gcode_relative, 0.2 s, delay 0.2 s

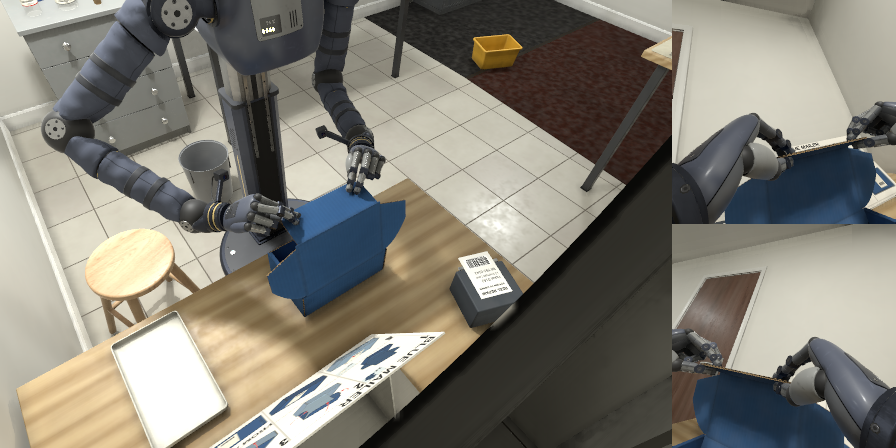R 489 -214 1016, 64 71 -29, 42 -1 91, 0, tips 15 37 125, 23 49 125, 8 53 126, -10 43 56, -22 42 50. L 490 -63 1014, 64 -70 -30, -43 0 -90, 0, tips 14 -40 124, 23 -51 125, 6 -55 125, -10 -42 56, -22 -42 51. Base. Camera 991 -485 1665, -52 39 -76, 59 81 1

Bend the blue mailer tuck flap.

T1 G91 G1 X0.0 Y0.0 Z0.0 A0.0 B0.0 C0.0 S0.1
T1 M100 (index) 0.4 0.9 0.2
